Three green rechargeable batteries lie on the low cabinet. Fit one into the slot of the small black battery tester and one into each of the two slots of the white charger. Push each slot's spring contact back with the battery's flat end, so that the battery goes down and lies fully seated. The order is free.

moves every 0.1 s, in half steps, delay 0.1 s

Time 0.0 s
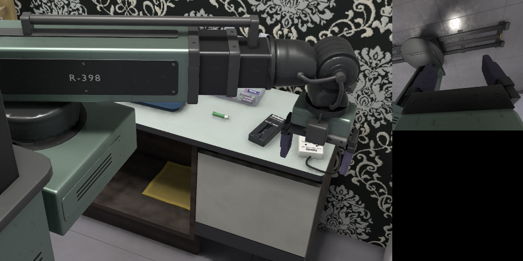C538 R556659437500600500591500459094e531610437

hold
R500504500
R500512500e500512500
R500522500e500522500
R500534500e500534500
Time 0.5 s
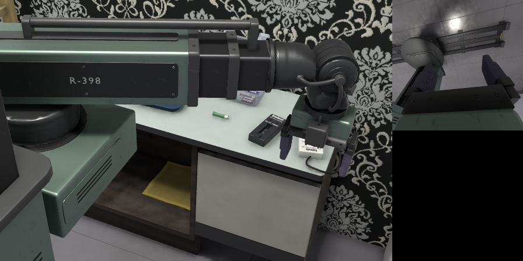C538 R556660437500600500591500459094e531611437

R500544500e500540500
R500552500e500544500
R500556500e500544500
R500556500e500542500
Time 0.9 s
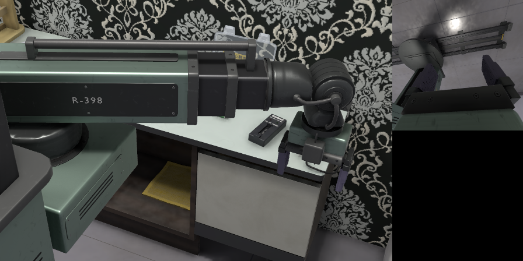C538 R556670437500600500591500459094e531620437

R500556500e500542500
R500558500e500542500
R500556500e500542500
R500556500e500542500
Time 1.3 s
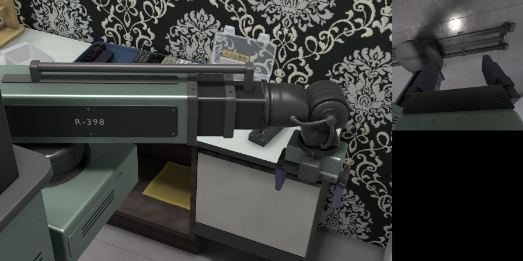C538 R556680437500600500591500459094e531630437

R500556500e500542500
R500556500e500542500
R500556500e500542500
R500554500e500542500
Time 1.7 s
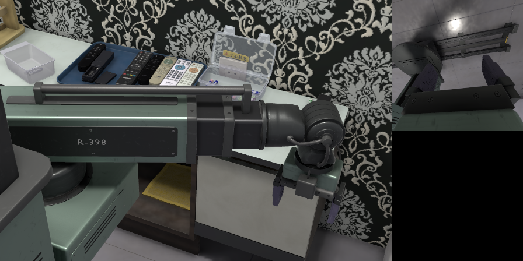C538 R556690437500600500591500459094e531640437

R500554500e500542500
R500556500e500542500
R500554500e500542500
R500548500e500542500
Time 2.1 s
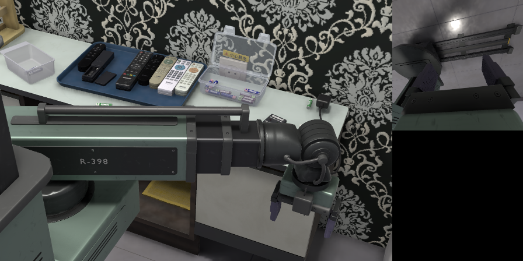C538 R556701437500600500591500459094e531652437

R500538500e500538500
R500522500e500522500
hold
hold
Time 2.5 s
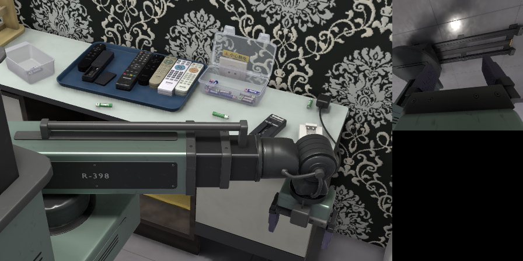C538 R556706437500600500591500459094e531658437

R482498521500498500466
R462500543500496500500
R443500562500494500500
R429500579500494500500
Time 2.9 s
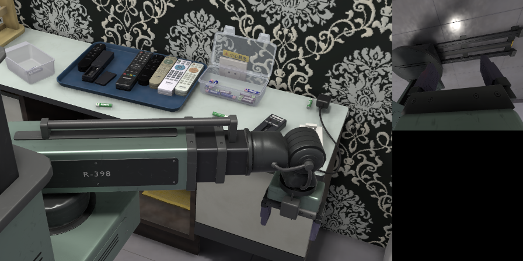C538 R549706446500600500592500462073e524657444

R429500579500494500500
R457500550501496502500
R486500516
hold
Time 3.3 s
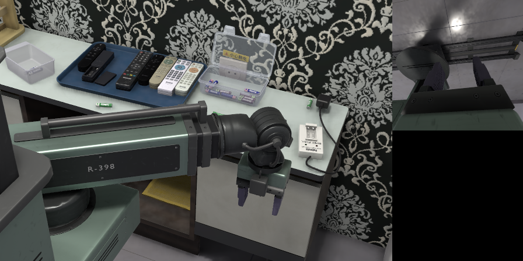C538 R539706457500600499594500465060e514657452

R500500500
hold
hold
R497500504
R498500505
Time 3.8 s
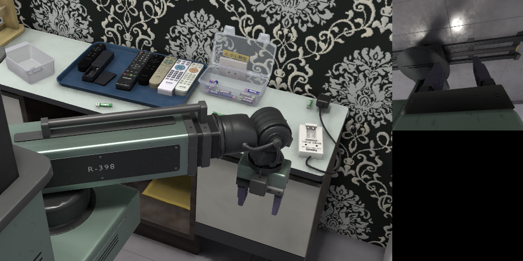C538 R538706457500600500594500465060e514657452

hold
hold
hold
R494500526500498500500
R485500558500496500500
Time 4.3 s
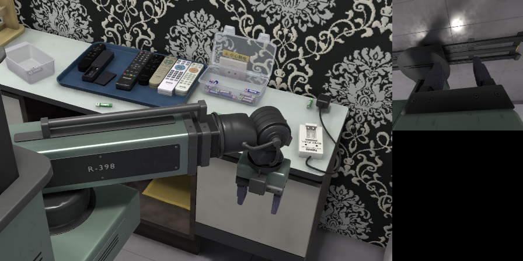C538 R538706458500600500594500465060e514657452

R477500585500494500500
R469500603500494500500
R462500607500494500500
R458500604503492501500
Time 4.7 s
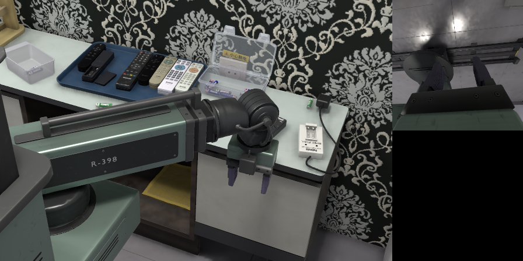C538 R533706475500600499595500468060e511657466

R454500601503492501500
R453500598503494501500
R448500594503494501500
R444500591501492502500
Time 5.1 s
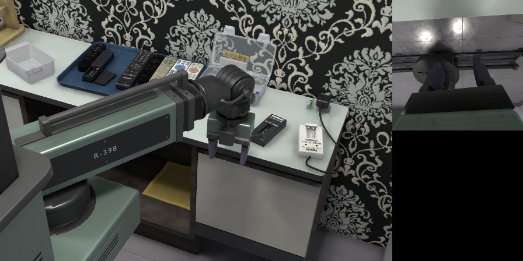C538 R523706497500600499596500473060e503657483

R438500588500492500500
R436500584502494499500
R432500580503494501500
R428500577501492502500
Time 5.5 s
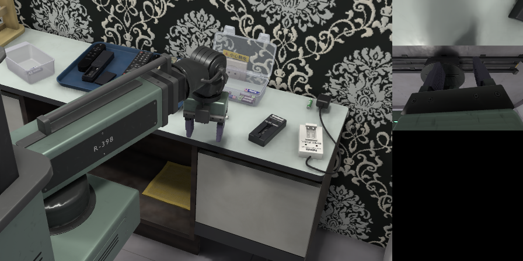C538 R510706516501600499598499478060e493657498

R423500573501492502500
R421500569501494502500
R418500567503494501500
R411500563503492501500
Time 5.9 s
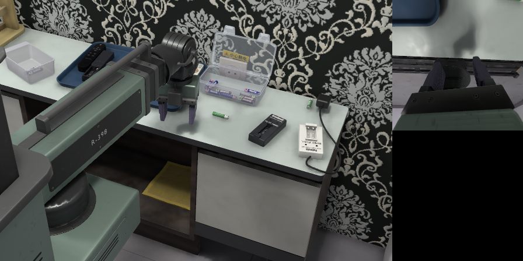C538 R493706532500600499599499483060e481657511

R409500558501492502500
R407500554501494502500
R400500551501494502500
R398500548501494502500
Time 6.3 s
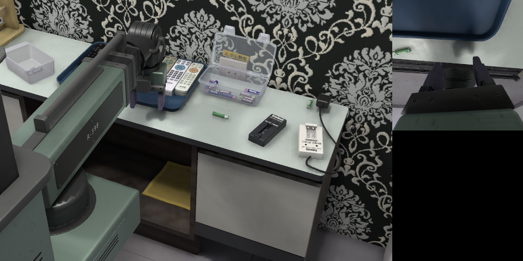C538 R473706545501600500599499488060e466657522

R404500540501494502500
R411500534501494502500
R430500526501494502500
R452500517
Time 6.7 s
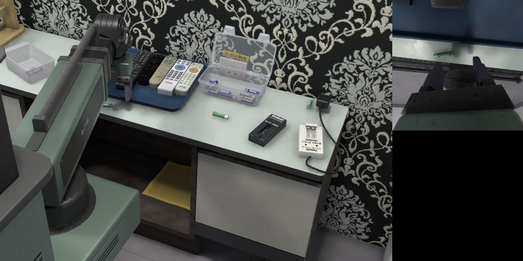C538 R450706555501600500600499493060e446657531

R472500508
R488500504
hold
hold
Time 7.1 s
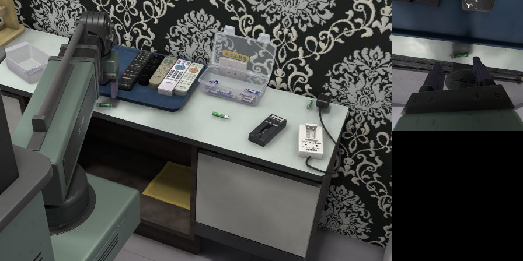C538 R445706557500600500600500494060e444657532

hold
R502500504
R504500507
R504500507
hold
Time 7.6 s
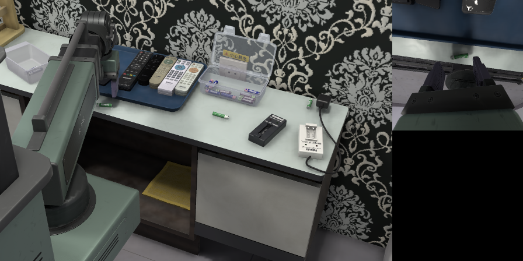C538 R445706558500600500600500494060e444657533

R500500500
hold
hold
R500510500e500510500
R500526500e500526500
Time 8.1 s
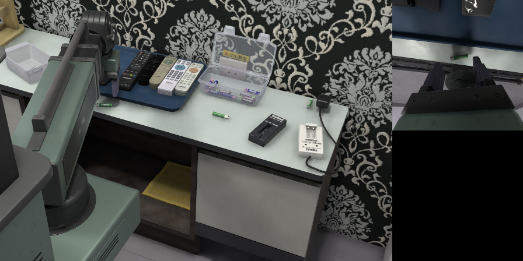C538 R445706558500600500600500494060e444657533

R500540500e500538500
R500544500e500544500
R500538500e500536500
R500520500e500520500
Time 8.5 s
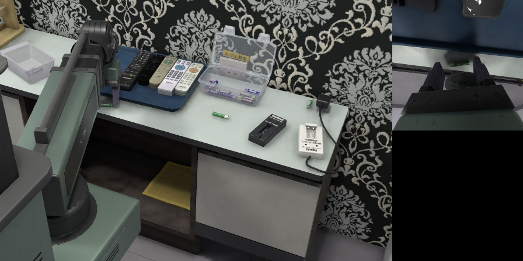C538 R445715558500600500600500494060e444667533

hold
hold
R500500500500500500481
hold
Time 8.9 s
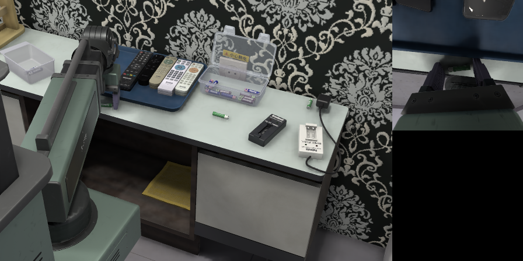C538 R445716558500600500600500494060e444667533

hold
hold
hold
hold
R500500500500500500495
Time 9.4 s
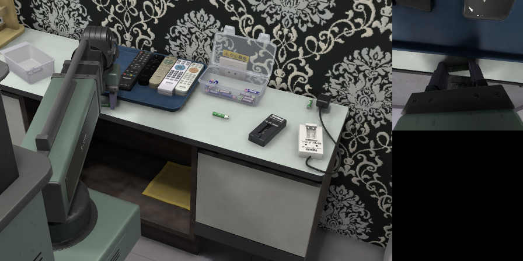C538 R445716558500600500600500494044e444668533

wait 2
R500498500
R500488500e500488500
R500472500e500472500
R500458500e500462500
R500456500e500456500
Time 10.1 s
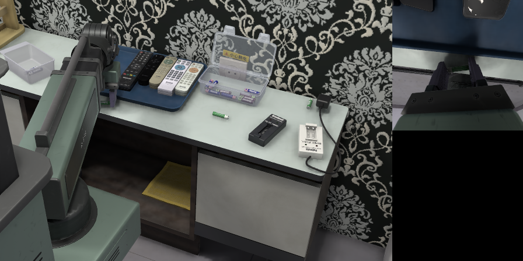C538 R445713558500600500600500494044e444665533

R500464500e500464500
R500478500e500478500
hold
hold
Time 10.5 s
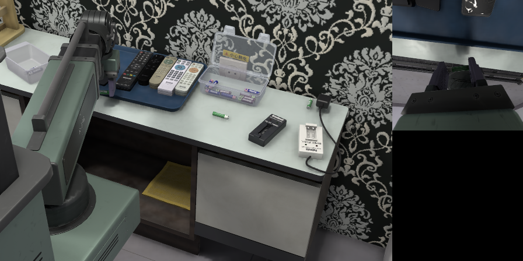C538 R445706558500600500600500494044e444657533

R504502498
R524502494500494500500
R550500487500484500500
R576500480499476503500
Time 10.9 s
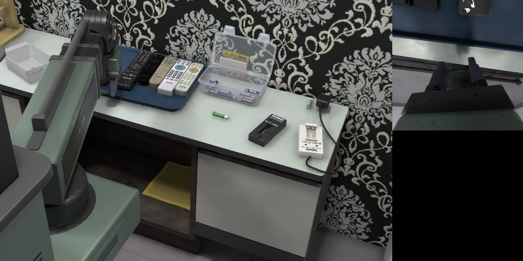C538 R449706557500600500600500498044e449657532

R593500475499470503500
R601500473499468503500
R601500473500468500500
R601500473500468500500
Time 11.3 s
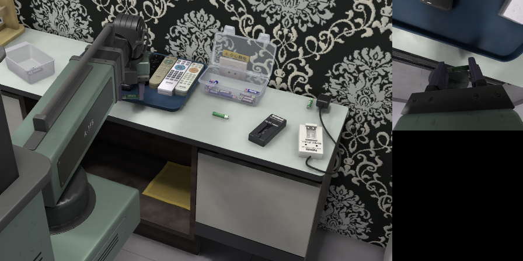C538 R467706552497600500598503518044e463657528

R601500473498468501500
R601500473498468501500
R603500472498468501500
R604500474498468501500
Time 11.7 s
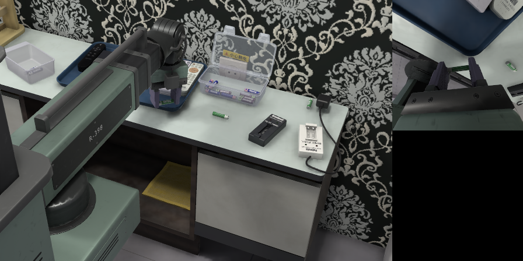C538 R490706546495600499591505542044e481657525

R604500474498468501500
R601500473496468502500
R601500473496468502500
R604500474498468501500
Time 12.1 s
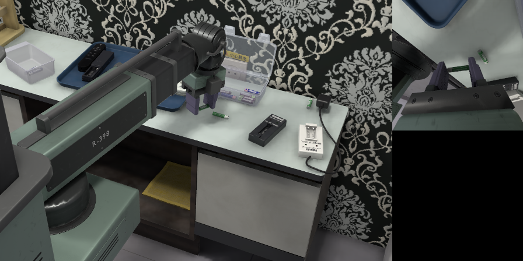C538 R515706540494600496576508565044e506657522

R604500474497468499500
R603500472497468499500
R603500472496468500500
R602500475496468500500
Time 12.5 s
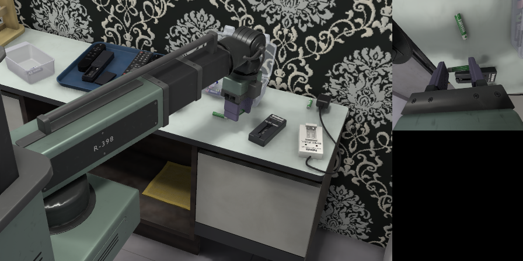C538 R535706535494600493560509580044e521657520

R602500475497466499500
R603500472498466501500
R601500473496468500500
R594500477496472500500
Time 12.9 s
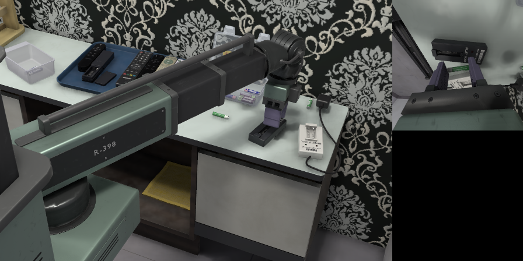C538 R558705529495599490537511592044e541657518

R584500480497474499500
R564500484499480498500
R544500488499486498500
R524500494
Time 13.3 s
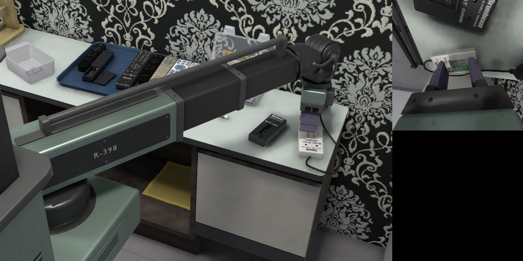C538 R576705524497599487519513597044e557657516

hold
R501500502500498500500
hold
R500500500
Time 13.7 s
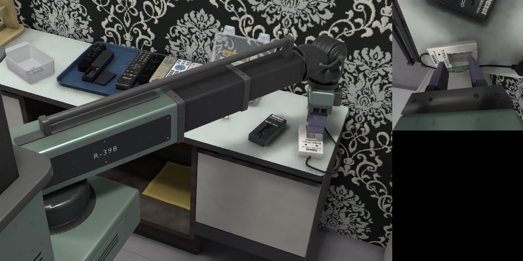C538 R579705523498599487515513598044e559657516

hold
hold
R498500496
R496500493500502500500
R496500493
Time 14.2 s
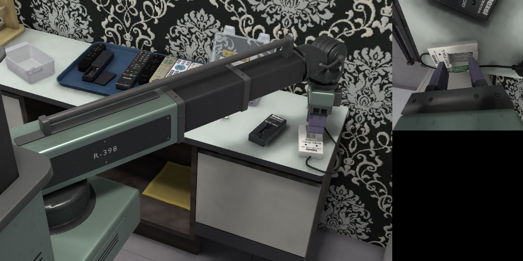C538 R579705523498599487515513598044e559657516

hold
hold
hold
R500504500
R500514500e499514503
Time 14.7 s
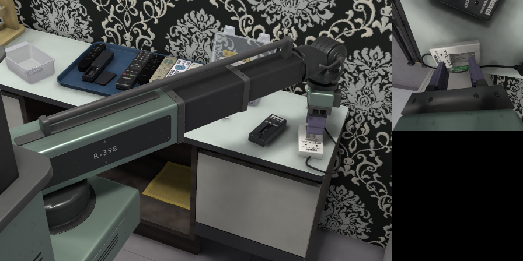C538 R578705522498599487516513598044e559657515

R500524500e499524503
R501524502e499524503
R500514500e501514502
hold
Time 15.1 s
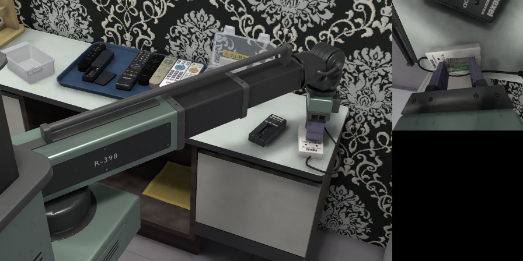C538 R578710522498599487516513598044e559661515

R500498500
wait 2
R500500500500500500510
R500500500500500500504
hold
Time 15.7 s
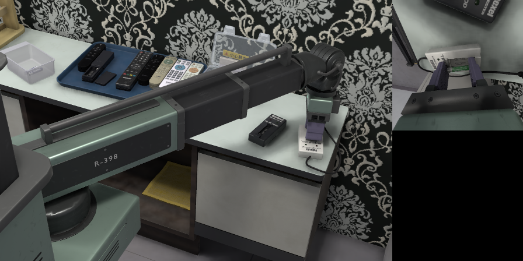C538 R578710522498599487516513598044e559661515

hold
hold
hold
hold
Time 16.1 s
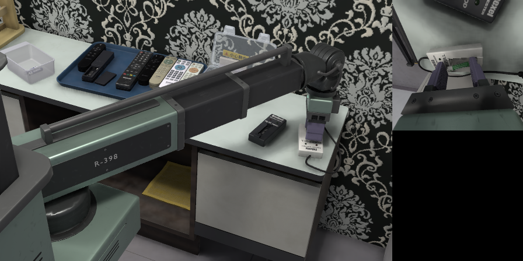C538 R578710522498599487516513598048e559661515

R500498500
R500490500e498490501
R500482500e498482501
R500486500e498486501
hold
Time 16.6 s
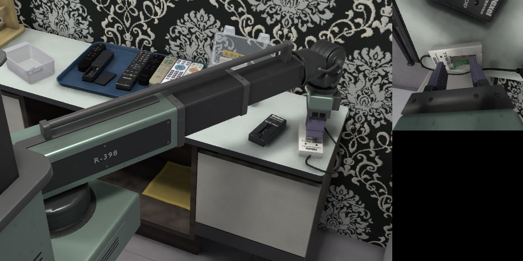C538 R578707522498599487516513598048e559659515

hold
R498500505496500500531
R497498511494500501500
R498498513494498501500
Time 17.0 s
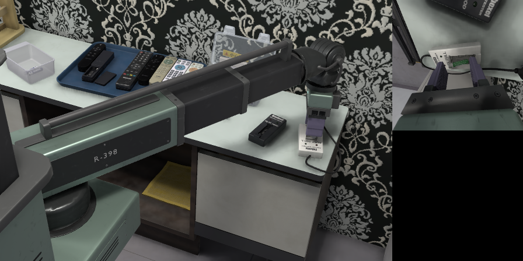C538 R578707524497599484516516597048e559659517

R498498513492498502500
R497498511494500501500
R499498507496500500500
hold
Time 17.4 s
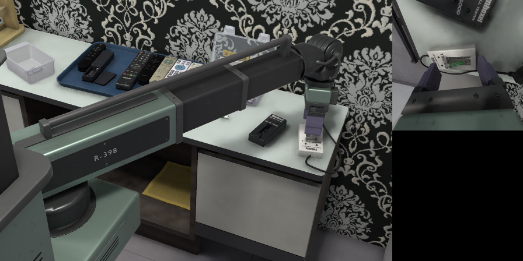C538 R578707526497598480515521597079e559659521

hold
hold
R500504500
R500514500e499514498
R500524500e499524498
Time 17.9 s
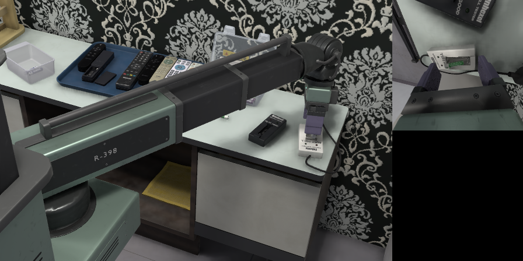C538 R578707526497598479515521597079e559660521

R500524500e500524500
hold
hold
R500498500500500500475
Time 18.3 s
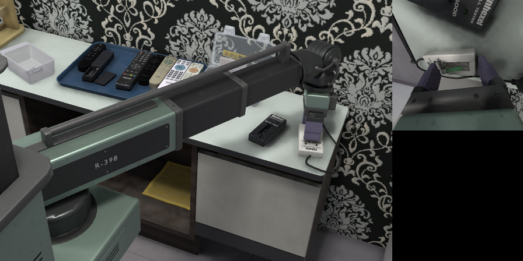C538 R578711526497598479515521597079e559663521

hold
hold
hold
hold
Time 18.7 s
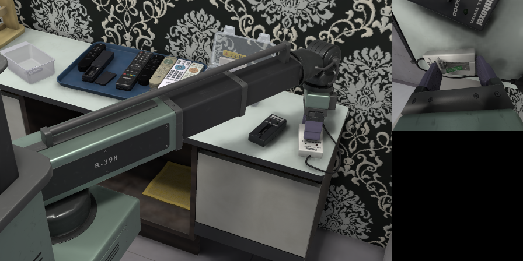C538 R578711526497598479515521597066e559663521

hold
hold
hold
hold
R500500500500500500506
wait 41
R500502500503500501500
R500502500508500498510
R500502500508500498507
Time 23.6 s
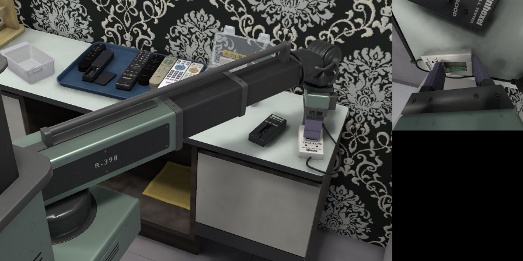C538 R578711526497598480515520597059e559663521

hold
hold
hold
hold
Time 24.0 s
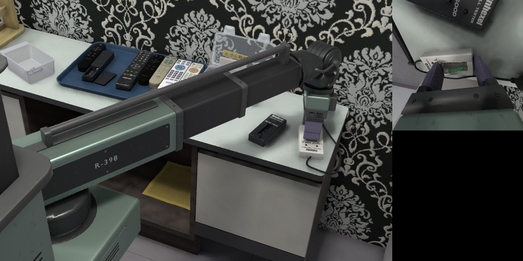C538 R578711526497599483515517597066e559663520

R498496496488500502500
R499492498477500503500
R503494514
R504500529
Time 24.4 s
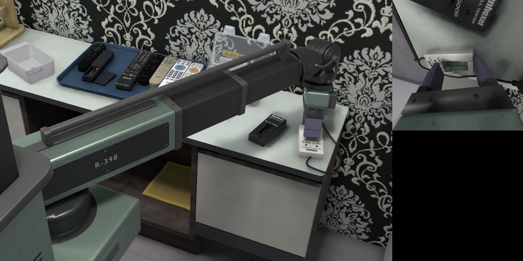C538 R578710526496596474515527595066e559663523

R503504526511500499500
R501508515521500498500
R501508506529500496500
R502510504534500495500
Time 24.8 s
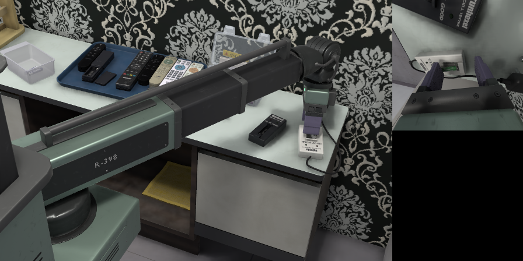C538 R578711531498599486515514598066e559663523

R503506501525500496500
hold
R501506502
hold
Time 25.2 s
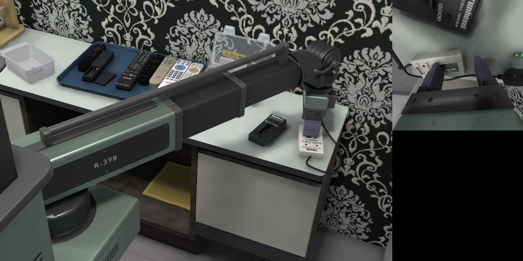C538 R578711531500600494515506599065e558663519

R501504502
R501494502e500490487
R501478502e500474487
R500462500e501462488
